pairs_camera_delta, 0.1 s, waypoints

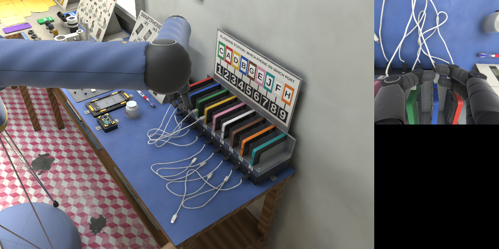R -31 -76 1430, 2 67 74, -57 -60 56, 1, tips 0 -14 159, 15 6 161, -15 13 161. Base. Camera 1001, 1 -75 -66

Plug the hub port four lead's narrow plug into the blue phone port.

position x=+15 y=-4 z=+8 rotation rx=+2.0 ry=+1.8 rz=-3.6 grip=-1 thumb thumb_x=+0 thumb_y=+9 thumb_z=-5 index index_x=+0 index_y=-8 index_z=-5 middle middle_x=+0 middle_y=-8 middle_z=-4 | base forward=+0 left=+0 turn_left=+0.0
